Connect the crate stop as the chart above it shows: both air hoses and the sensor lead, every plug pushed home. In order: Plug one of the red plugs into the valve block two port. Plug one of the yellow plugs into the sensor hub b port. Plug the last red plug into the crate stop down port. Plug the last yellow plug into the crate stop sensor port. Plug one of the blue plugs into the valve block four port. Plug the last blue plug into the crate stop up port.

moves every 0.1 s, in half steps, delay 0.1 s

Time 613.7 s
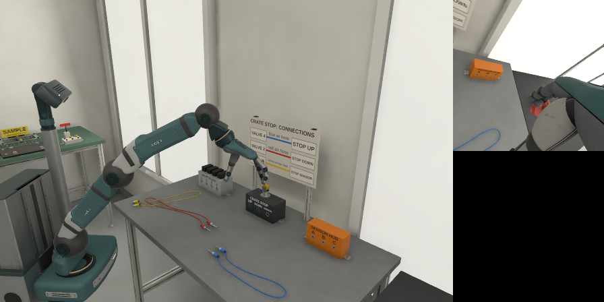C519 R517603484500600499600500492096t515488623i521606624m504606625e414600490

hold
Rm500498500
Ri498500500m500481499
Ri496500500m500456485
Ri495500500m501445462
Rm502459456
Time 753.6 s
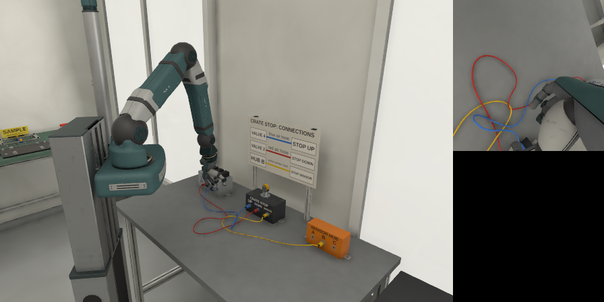C519 R494654574561577481442560555039t516509615i516584616m506544574e464511550

hold
hold
hold
hold
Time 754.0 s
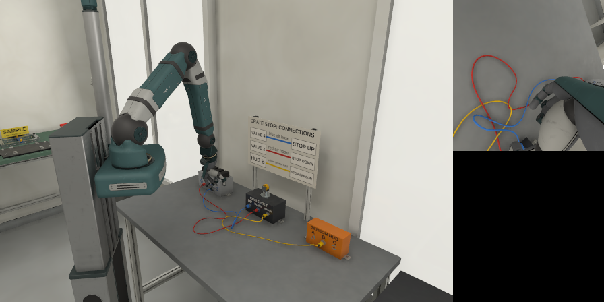C519 R494654574561577481442560555039t516509615i516584616m506544574e464511550

done
